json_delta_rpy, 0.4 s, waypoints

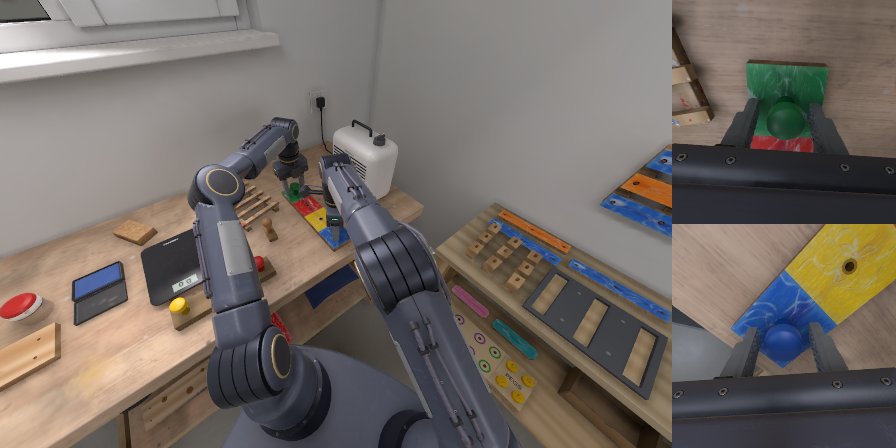R 467 214 41, 0 -1 -100, 94 34 0, 50. L 592 437 40, 0 0 -100, 85 -53 0, 50. Base. Camera 46 34 575, 62 26 -74, 39 -92 0

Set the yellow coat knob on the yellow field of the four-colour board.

{"right": {"position": {"x": -0.5, "y": -1.5, "z": 24.0}, "rotation": {"roll": 1.5, "pitch": 0.2, "yaw": -1.2}, "grip": 0.46}, "left": {"position": {"x": -7.6, "y": 0.1, "z": 31.0}, "rotation": {"roll": -0.1, "pitch": 0.0, "yaw": 3.8}}}
